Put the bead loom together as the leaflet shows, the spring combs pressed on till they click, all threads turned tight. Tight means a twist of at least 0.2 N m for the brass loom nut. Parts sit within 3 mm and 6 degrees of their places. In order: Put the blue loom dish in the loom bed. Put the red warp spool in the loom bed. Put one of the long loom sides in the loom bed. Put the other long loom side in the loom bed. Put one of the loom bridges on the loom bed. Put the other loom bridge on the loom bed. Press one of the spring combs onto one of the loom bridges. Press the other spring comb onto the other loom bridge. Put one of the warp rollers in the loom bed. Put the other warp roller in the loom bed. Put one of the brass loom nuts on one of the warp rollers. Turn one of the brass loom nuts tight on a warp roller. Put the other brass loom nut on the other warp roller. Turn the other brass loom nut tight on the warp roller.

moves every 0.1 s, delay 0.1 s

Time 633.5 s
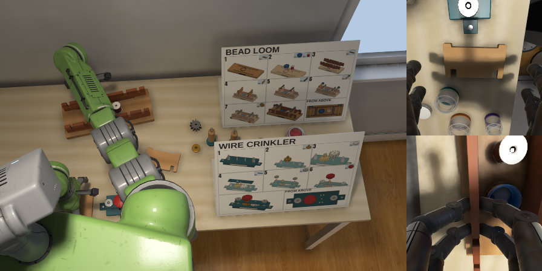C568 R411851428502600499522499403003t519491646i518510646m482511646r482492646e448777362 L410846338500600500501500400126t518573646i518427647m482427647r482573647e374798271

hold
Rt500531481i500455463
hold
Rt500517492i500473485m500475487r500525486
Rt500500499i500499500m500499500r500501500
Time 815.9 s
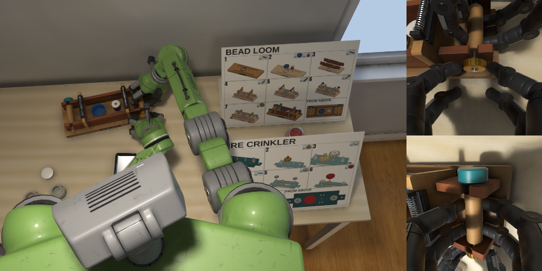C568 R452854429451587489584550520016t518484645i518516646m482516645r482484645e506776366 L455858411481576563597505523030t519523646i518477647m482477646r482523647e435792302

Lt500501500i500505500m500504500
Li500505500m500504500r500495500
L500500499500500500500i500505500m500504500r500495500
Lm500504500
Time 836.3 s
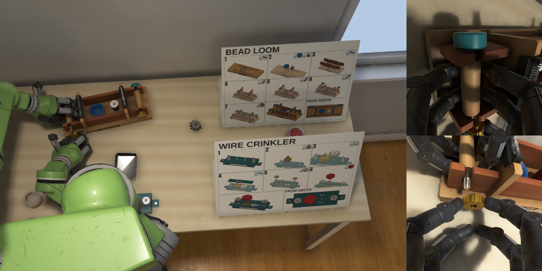C568 R401856393505567574592468523022t518481646i518519646m482508642r482493643e462812303 L395855416555582513580443520017t518516647i518483647m482484647r482516647e363778334

R499499499
Li500502500
hold
Lt500503500i500499500m500497500r500503500
L499499498t500508500i500493500m500491500r500508500
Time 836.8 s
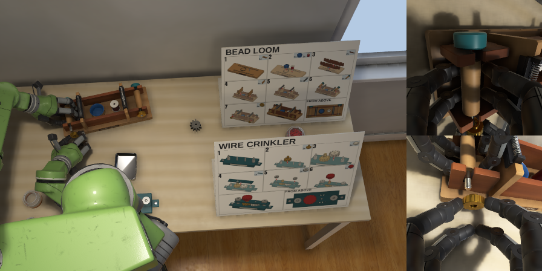C568 R401856393505567574592468523022t518481646i518519646m482508642r482493643e462812303 L395855416555582513580443520017t518516647i518483647m482484647r482516647e363778334

R499499498 L498500498t500508500i500490499r500509500
R498499498 Lm500494500
R497499499 L499501498m500495500r500505500
R497500499 Lt500501500i500494501m500495501r500505500
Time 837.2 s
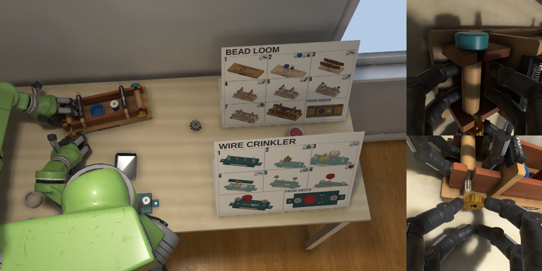C568 R400856393505567574592468523022t518481646i518519646m482508642r482493643e461812304 L394855415555582514580443520031t518524647i518477645m482478646r482522647e362779334

R497500499 L499501498m500494501
R497499499 L498499498i500493502r500505500
L496496497500500499500m500493501
L496495497i500494502m500493501
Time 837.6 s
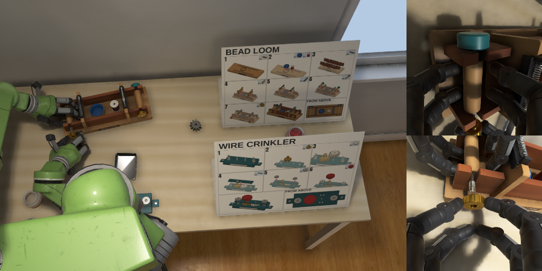C568 R399856393505567574592468522022t518481646i518519646m482508642r482493643e461812304 L394855415555582514580443519034t518525647i518476646m482476646r482525646e362779333

L496495497i500495502r500500501
L498496498i500497501m500501500r500498500
Li500501500m500503500r500498500
Li500504499
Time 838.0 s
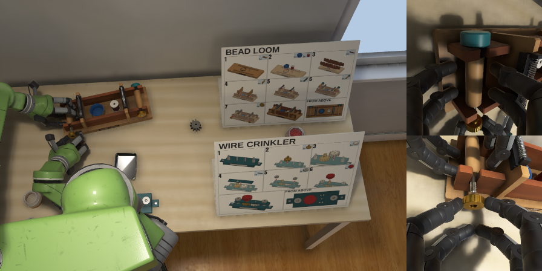C568 R399856393505567574592468523022t518481646i518519646m482508642r482493643e461812304 L392853415556582514579442520039t518525647i518470648m482472647r482526647e361778333

L500499499i500504499m500502500
Lt500497500i500504499m500503500r500497500
Lt500495500i500508500m500508500r500492500
Lt500495500i500511500m500510500r500490500
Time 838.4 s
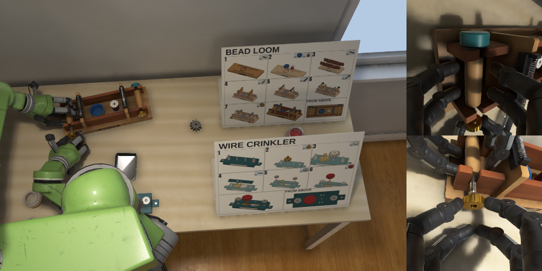C568 R399856393505567574592468523022t518481646i518519646m482508642r482493643e461812304 L392853415556582514579442520032t518523647i518475646m482476647r482524647e361778333

Lt500495500i500505500m500505500r500495500
Lt500495500i500505500m500504500r500496500
Lt500497499i500505498m500505498r500495498
Lt500491496i500516494m500516494r500485494
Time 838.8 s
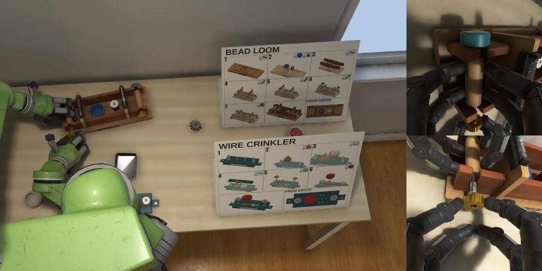C568 R399856393505567574592468523022t518481646i518519646m482508642r482493643e461812304 L392853415556582513579442520019t518517646i518483647m482483647r482517646e361778333

Lt500484492i500526487m500526487r500474487
Lt500480490i500530484m500530484r500470484
L500502499m500530484
L500505498
L500504498r500470485
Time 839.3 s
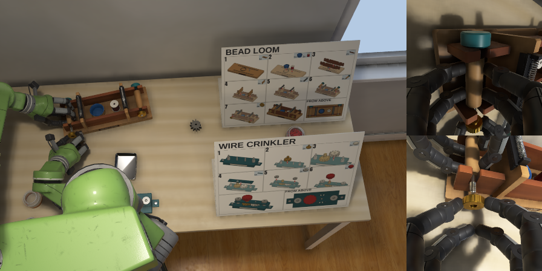C568 R399856393505567574592468522022t518481646i518519646m482508642r482493643e461812304 L392854415556582514579442519016t518516645i518484645m482485645r482516646e361778333

Lm500529486
hold
hold
R499500500
R499500501
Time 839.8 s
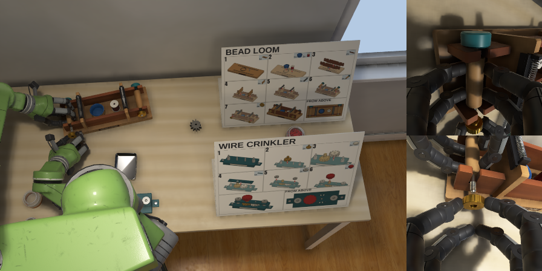C568 R399856393505567574592468522022t518481646i518519646m482508642r482493643e460812304 L392854415556582514579442519016t518516645i518485645m482485645r482516646e361778333

R499500503
R499500504
R499499505
R499499504
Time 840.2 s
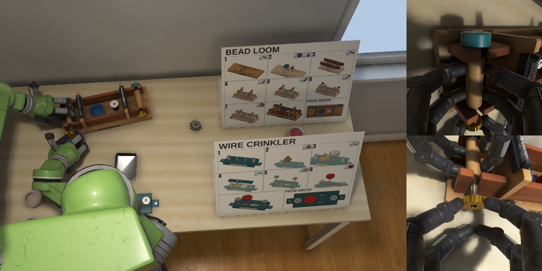C568 R399857394505567574592468522022t518481646i518519646m482508642r482493643e459812305 L392854415556582514579442519016t518516645i518485645m482485645r482516646e361778333

R499499503
hold
hold
hold
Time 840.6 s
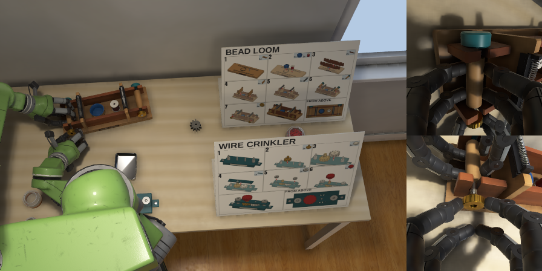C568 R398856395505567574592468522022t518481646i518519646m482508642r482493643e459812305 L392854415556582514579442519016t518516645i518485645m482485645r482516646e361778333

R499500501t500513495i500481492m500494497r500506497
R499500503500499500500t500516494i500477490m500490495r500510495
R499499504t500517494i500476490m500489496r500510495
R499499503
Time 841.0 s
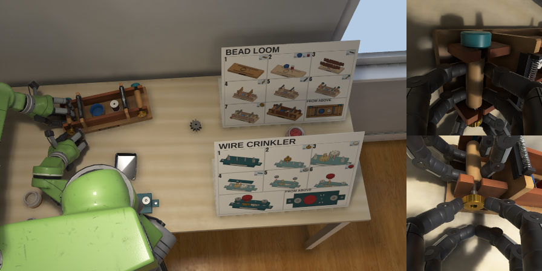C568 R398857396505567574592468523021t518482646i518519646m482506641r482494642e458812306 L392854415556582514579442519016t518516645i518485645m482485645r482516646e361778333

hold
R500499501500500501500
R500499501499500505500
R500499501498500510500
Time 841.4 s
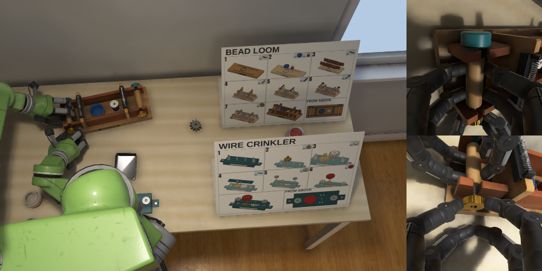C568 R398857397503568574593470523021t518482646i518518646m482506642r482494642e458812305 L392854415556582514579442519016t518516645i518485645m482485645r482516646e361778333

R500499500497500515500
R500500500495500519500
R500500500494500522500
R500500500494500523500
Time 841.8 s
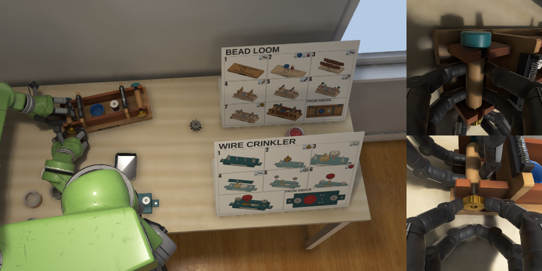C568 R397857397486571569597496524021t518482647i518518646m482506642r482494642e463811301 L392854415556582514579442519016t518516645i518485645m482485645r482516646e361778333

R500500500495500523500
R499500500495500522500
R500499500496500518500
R500499500497500513500t500513496i500482494m500493497r500507497
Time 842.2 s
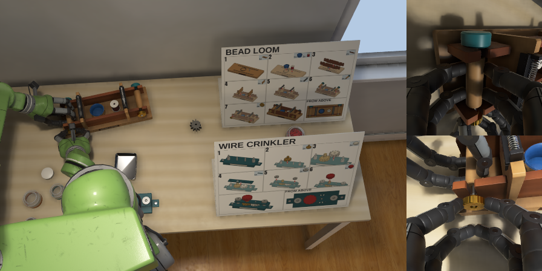C568 R397857397465568564594526523021t518482647i518518646m482506642r482494642e465811295 L392854415556582514579442519016t518516645i518485645m482485645r482516646e361778333

R499500500498500507500t500504499i500494498m500498499r500503499
R499500500t500499500i500501500m500501500r500499500
Ri500501500m500501500
Rt500498500i500501500m500501500r500498500
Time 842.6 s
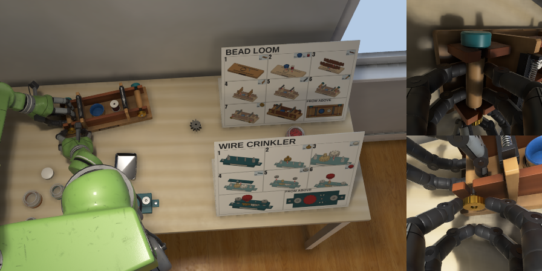C568 R397856397461567563592533523025t518480647i518521646m482507643r482493643e465811294 L392854415556582514579442519016t518516645i518485645m482485645r482516646e361778333

Rt500498500i500501500m500502500r500498500
Rt500496500i500503500m500503500r500497500 Li500528486m500528486r500469484
Rt500498500m500503500
Rm500506501r500494501
Ri500499500m500509502r500491502
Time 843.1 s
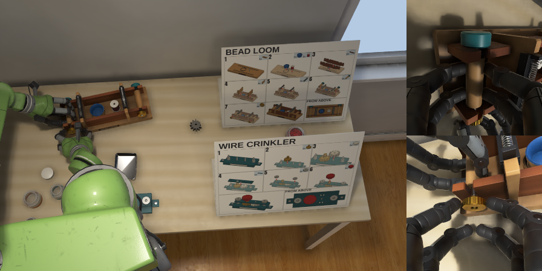C568 R397857397461567563592532523031t518477647i518523646m482510643r482490643e465811294 L392854415556582514579442519016t518516645i518485645m482485645r482516646e361778333

Ri500499500m500510503r500491503
Rm500508503r500493503
Rr500495502
Rm500503501
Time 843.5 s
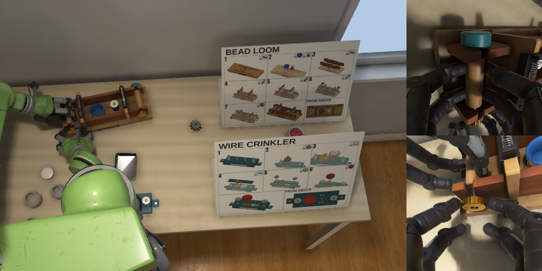C568 R397857397461567563592532523030t518477647i518523646m482521646r482480646e465811294 L392854415556582514579442519016t518516645i518485645m482485645r482516646e361778333

hold
hold
R500499500498499494500r500499500 L500503498500500501500
R500498500497498487500 L500503498500500503500
R499498500500498477500 L501503498499500504500
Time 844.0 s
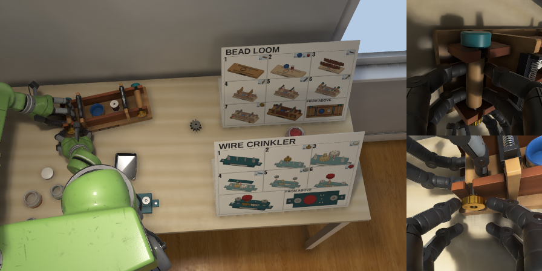C568 R397856397466571561594525524030t518477647i518523646m482523646r482477646e464811296 L392854415555582514580443519016t518516645i518485645m482485645r482516646e362778333

R500500499505500469500 L501503498498500505500
R499499500509501463500 L501503498498500507500
R499499500510501459500t501504499i500498500m500497500r500502500 L501503498498500508500
R499498500510500460500t501506499i500496500m500495500r500505500 L501503498498500507500
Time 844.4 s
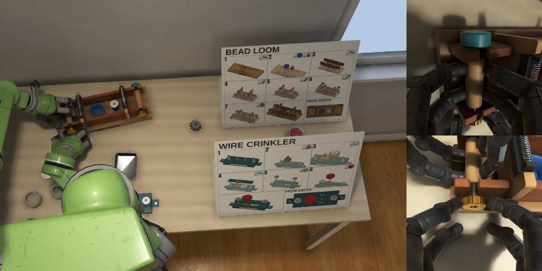C568 R398857397502573568594475524029t518478647i518522646m482522647r482477646e457811306 L392854415548587512585451521016t518516645i518485645m482485645r482516646e364777334

R499499499510500464500t500506500 L501503498498500506500
R499499499507500473500t500499500i500496500m500496500r500505500 L501503498499501505500
R500499499504501483500t500505498i500493498m500493498r500506498 L501503498499501503500
R500499499500500497500t500511495i500484494m500486494r500514494 L501503498500500500500
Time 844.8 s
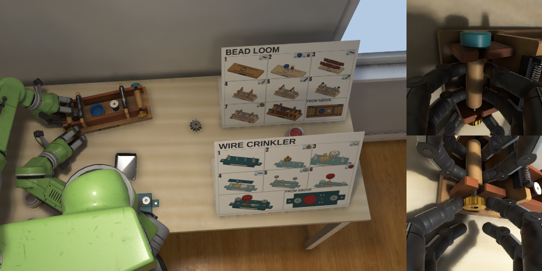C568 R398856397529559575577439519024t519480647i518520647m482516646r482484646e447811312 L392854415542590511588456521016t518516645i518485645m482485645r482516646e366775334

R501500499497500511500t500517493i500478490m500480491r500519491 L500504497501500496500
R501500500493500527500m500485493 L499504497502500491500
R501500499490500538500t500517494i500477491m500490496r500510496 L498504497503500488500
R501501499488500547500 L498505497504500485500
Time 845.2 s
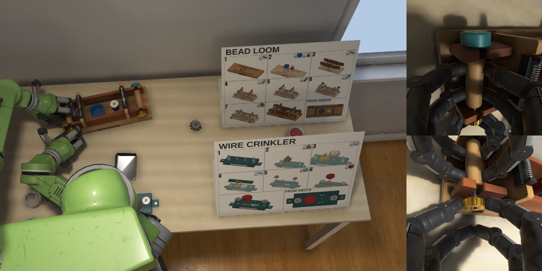C568 R398857397508572569592467523021t519482646i518518646m482505642r482494641e455811308 L392854415552585513582447520016t518516645i518485645m482485645r482516646e363777333

R501501499487500552500 L498505497504500483500
R501500499487500551500t500516494i500478491r500509496 L498506497504500482500
R501499499489500546500t500512495i500483494m500494497r500506497 L498506497504500484500
R501499500492500535500t500504498i500494498m500498499r500502499 L499505497503500488500
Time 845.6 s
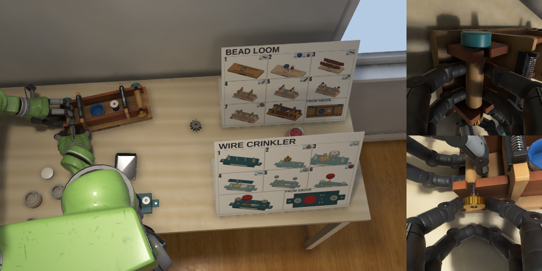C568 R396857397457571556590537523021t519482646i518519646m482505642r482494642e463810295 L392854415570569517568428516016t519516645i518485645m482485645r482516646e357780334

R501499500496500522500t500499500i500501500m500501500r500499500 L499504498502500493500
R501499500500500505500m500501500r500499500 L500504498500500498500
R500500499503500490500t500499500i500502500m500502500r500498500 L501503498499500504500
R499500499506500474500t500499500i500502500m500502500r500498500 L502503498497500509500t500480490i500527487m500527487
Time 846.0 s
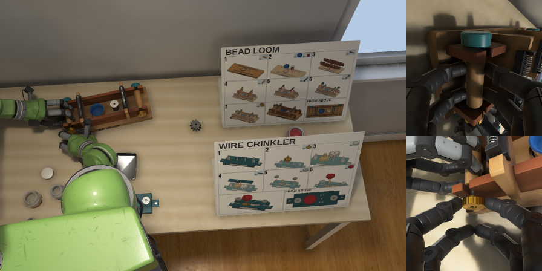C568 R396856397449566555585547522025t519479647i518521646m482507642r482492642e462810293 L392854415573566518565425515016t519516645i518485645m482485645r482516646e356781334

R499501499509500462500t500497500i500503500m500503500r500497500 L502502498496500513500
R500499500512501453500i500502500 L503502498496500516500
R500499501514501449500t500504499i500498500m500508504r500493504 L503502498496500518500
R500497501514501450500t500506499i500496500 L503502498495500518500
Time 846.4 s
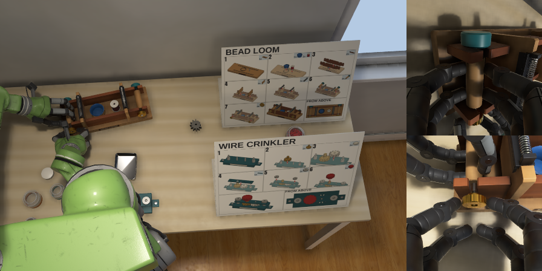C568 R398857397494575566596487525029t519478647i518523646m482512643r482488643e459810304 L392854415557581515578441519016t519516645i518485645m482485645r482516646e361778333

R499497500512501455500t500505500m500505503 L503502498496500516500
R499498499509501465500t500499500i500496500 L502502498497500512500
R500499499506500478500t500505498i500493498m500493498r500506498 L502503498498500508500
R500500499501500495500t500512495i500484494m500484494r500515494 L501503498499500502500
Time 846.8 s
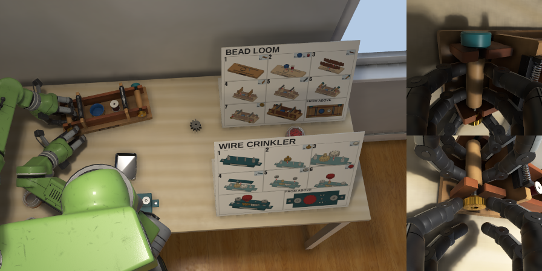C568 R398856397528559575577439519024t519480646i518520647m482515646r482485646e447810312 L392854415543590511587456521016t519516645i518485645m482485645r482516646e365775334

R501500499497500510500t500517493i500478490m500479490r500521490 L500503497500500497500
R501500500493500526500m500485493r500515493 L499504497502500492500
R501500499490500538500t500516494i500478491m500488494r500512495 L498504497503500487500
R501501499487500547500 L498505497504500484500
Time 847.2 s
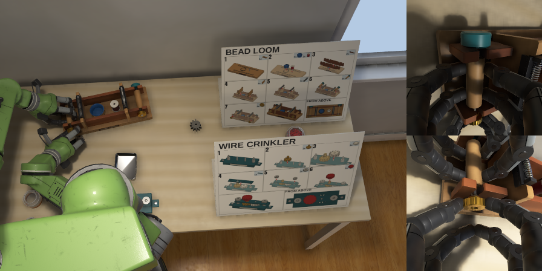C568 R398856397508571570592467523021t519482646i518519646m482505642r482494642e455810308 L392854415552585513582447520016t519516645i518485645m482485645r482516646e363776334

R501501499486499552500 L498505497504501483500
R501501498487499551500 L498505497504501483500
R501500499489500546500t500511496i500484494m500491496r500508496 L498505497504500484500
R501500500492501534500t500504499i500494499m500497499r500503499 L498505498503499488500
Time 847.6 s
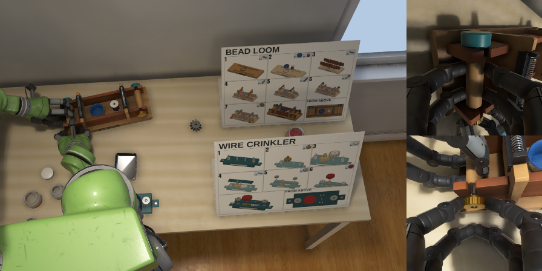C568 R396856397457571556590537523021t519482646i518519646m482506643r482494643e463809295 L392854415570570517568428516016t519516645i518485645m482485645r482516646e357779334

R501500500495501522500t500500499i500501500m500501500r500499500 L499504498502500493500
R500500499499500505500t500500499r500499500 L500504498500500498500
R500500499503500490500t500499500i500502500m500501500r500498500 L501503498499500503500
R500500499507500474500t500499500i500502500m500502500r500498500 L502503498498500509500
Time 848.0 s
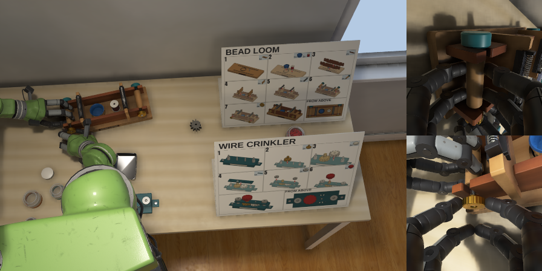C568 R396856397449566555585547522025t519480646i518521646m482508643r482492643e462809293 L392854415573566518564425516016t518516645i518485645m482485645r482516646e356780335

R500501499509500462500t500497500i500503500m500503500r500497500 L502502498497500514500
R500500500512500453500i500501500 L503502498496500517500
R500499501514501449500t499502501i500498501m500508504r500492504 L503502498495500518500
R499497501514501450500t499504501i500496501 L503502498495500517500
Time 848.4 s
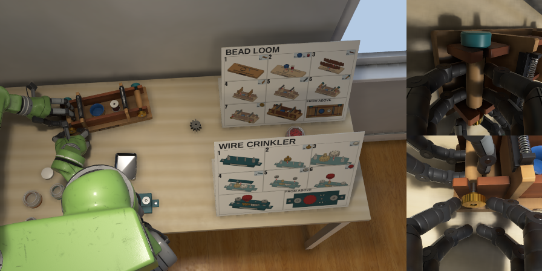C568 R398857397494575566596486525029t519478646i518522646m482512644r482488644e459808304 L392854415557581514579441519016t519516645i518485645m482485645r482516646e361777334

R498497500512501455500t500505500i500496500 L503502498496500515500r500468482
R499498499509501465500i500496499m500498500r500502500 L502502498497500512500
R500499499505500478500t500509496i500487495m500487495r500513495 L502503498498500508500
R501499499501500495500t500514494i500479491m500480491r500520491 L501503497499500503500
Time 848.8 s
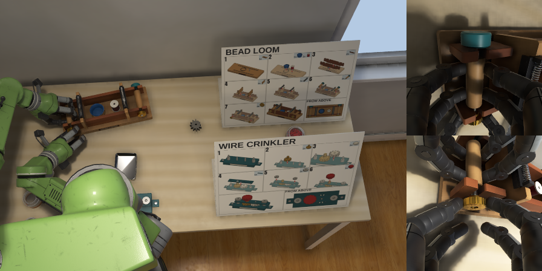C568 R398856397528560575577439519023t519481647i518520647m482512645r482488645e447809312 L392854415543590511587456521016t519516645i518485645m482485645r482516645e365773335

R501500500497500510500m500484493r500516493 L500503497501500497500
R501500500493500526500i500482493m500491496r500509496 L499504497502500492500
R501500499490500538500t500512496i500484494m500492497r500508497 L498504497503501487500
R501501498488500547500i500484495m500493497r500507497 L498505497504501484500
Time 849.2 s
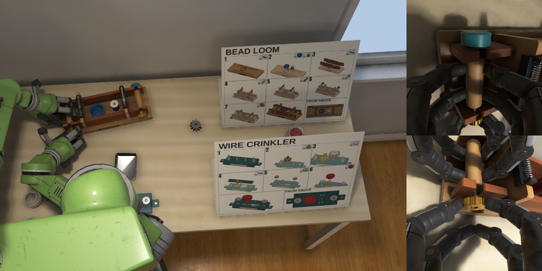C568 R398856397508571570592467523021t519482646i518519646m482506643r482494643e455809308 L392854415552585513582447520016t519516645i518485645m482485645r482516645e363775334

R501501499486500551500t500511496i500485495 L498505497504500482500
R501500499487499550500t500510497i500486496m500495498r500505498 L498505497504500483500
R501500499489500546500t500507498i500490497m500497499r500503499 L498505497504500485500
R501500500492501535500t500502499i500496499m500499499r500501499 L498505497503500489500
